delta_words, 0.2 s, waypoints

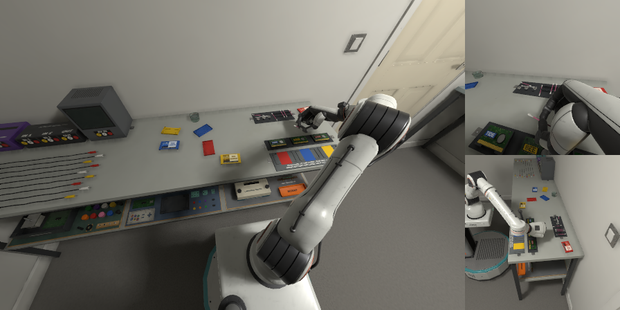R 360 581 654, -62 78 -12, -17 1 98, 0, tips 24 58 154, 27 75 156, 9 64 89, -15 61 79, -31 60 72. Base. Camera 636, 0 78 63, 100 0 0

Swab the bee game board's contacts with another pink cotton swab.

R left 3 up 7 away 8 tipaway 2 cw 6t501504497i501497498m500499500r500500500l501500500 B500500500
